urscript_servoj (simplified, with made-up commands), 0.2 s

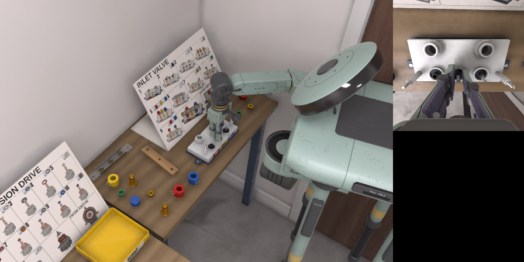R joints 103 97 -75 134 -74 96 -133, 499 -190 822, 0 0 -100, -25 -97 0, 15. Torso joints 549. Base. Camera 175 967 2178, 22 -63 -75, -94 -35 2
servoj([1.7942, 1.6986, -1.3068, 2.3347, -1.2941, 1.6695, -2.3132])
rq_move(224)
set_torso([0.549])
set_base([0.000, 0.000, 0.0000])

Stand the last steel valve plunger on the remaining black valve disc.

servoj([1.7921, 1.7039, -1.2960, 2.3299, -1.2833, 1.6745, -2.3133])
rq_move(210)
set_base([0.000, 0.000, -0.0001])
